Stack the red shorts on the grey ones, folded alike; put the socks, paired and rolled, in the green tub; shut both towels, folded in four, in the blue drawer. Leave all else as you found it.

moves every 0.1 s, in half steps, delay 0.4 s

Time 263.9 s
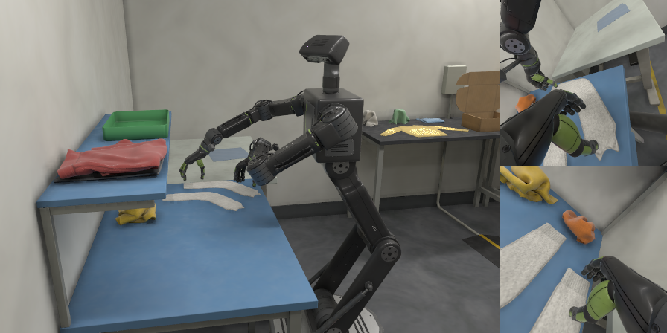C519 R427677740497600499401497485066t515506624i521588625m504587625r488588622l472590609e517603779 L494675717498600502567503425066t515494624i521413626m504412625r488412622l473410609e508628620

R502506497 L502514497
L502514497e510516503
Le510514503
L501500498
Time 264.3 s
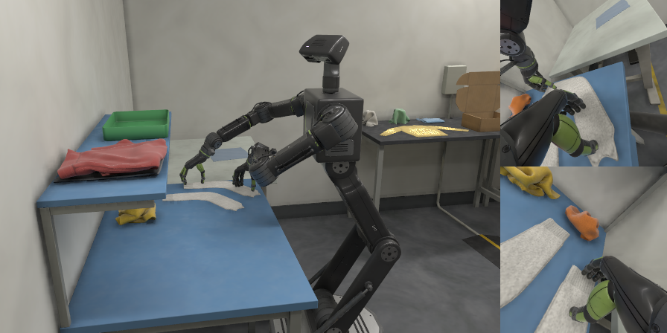C519 R427682740498600500401498485066t515506624i521588625m504587625r488588622l472590609e516606777 L492681719499600501566502425066t515494624i521413626m504412625r488412622l473410609e510630622

hold
hold
hold
hold
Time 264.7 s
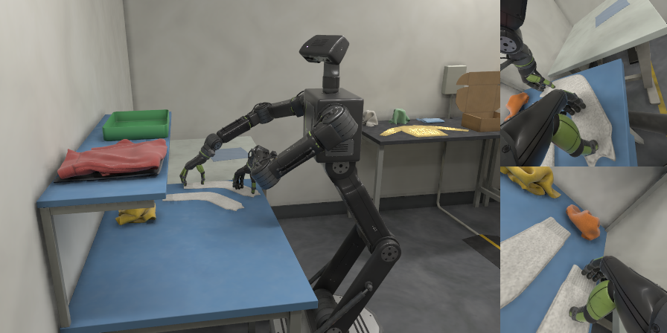C519 R427683739498600500401498485066t515506624i521588625m504587625r488588622l472590609e516606777 L493684719499600502567502425066t515494624i521413626m504412625r488412622l473410609e512632622

L502498497
L502498494
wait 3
R503500500 L501500498
R503502500 L501502498
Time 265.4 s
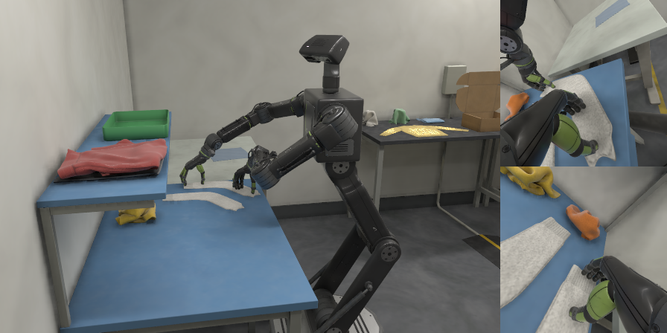C519 R427683740498600500401498485066t515506624i521588625m504587625r488588622l472590609e516606777 L492684719498600502566502425066t515494624i521413626m504412625r488412622l473410609e512632622

L504502498
hold
hold
L501498498
hold
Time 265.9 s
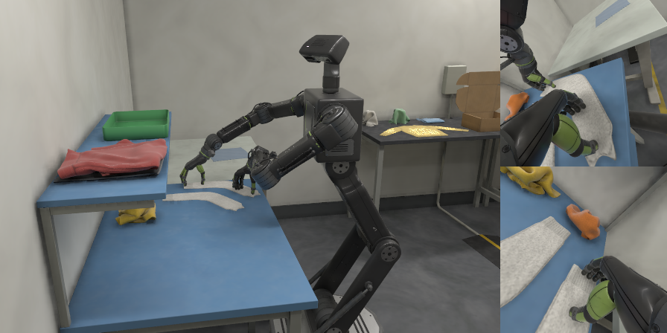C519 R427683740498600500401498485066t515506624i521588625m504587625r488588622l472590609e516607777 L492685718498600502567502425066t515494624i521413626m504412625r488412622l473410609e512633622

R502500497 L501500498
R502502497 L501504498
Lt499501500
Rm500501500
hold
R503500500i500499500
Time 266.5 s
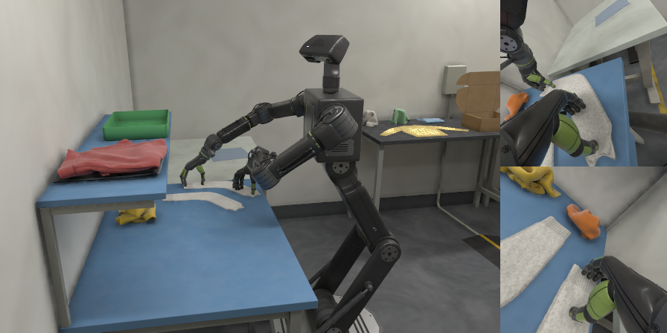C519 R427684740498600500401498485066t515506624i521588625m504587625r488588622l472590609e516607777 L492685718498600502566502425066t515494624i521413626m504412625r488412622l473410609e512633622

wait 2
Rm500500501
Lt500500501
Rt501507500i500496500m500498500r500494500l500494500 Lt500493500i500503500m500502500r500506500l500506500
Rt501521499i500489500m500495500 Lt501478499i500510500m500506500
R501502498t502534495i500483499m500491499 Lt502464494i499518499m500510499
Rt502530494i500484498m500490498r499495500l500496500 Lt503461490i499521497m500512498r500504500l499503500
Rt501516496i500488498m500490499r499491500l500492500 Lt502475492i500517497m500513498r500509500l500509500
Rt500501500i500494499m500491500r500488500l500488500 Lt501494498m500511499r500513500l500513500
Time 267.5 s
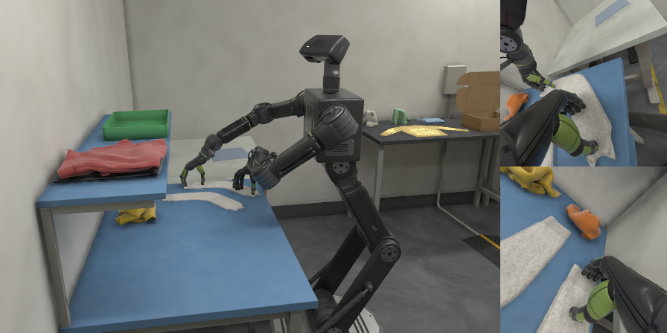C519 R427684740498600500401498485065t515507624i521587625m504587626r488587622l472588609e516607776 L493685719499600501566502425066t515494625i521413626m504413625r488413622l473411609e512633622

R506500499t499495502i500498500m500495500r500492500l500492500 Lt499505503i500503500m500506500r500510500l500509500
R508500499t499488504i500505502m500501501r500499500l501500500 L503498500t499516506i500494501m500498501r500501500l500500501
R510500500t498483503i500509502m500505501r500505500l500506500 L499498502t498524506i500488502m500493502r500494500l500494500
R510500500t499482502i500509501m500506501r500507500l500507500 L498498503t499524505i501487502m500492502r500493500l500493500
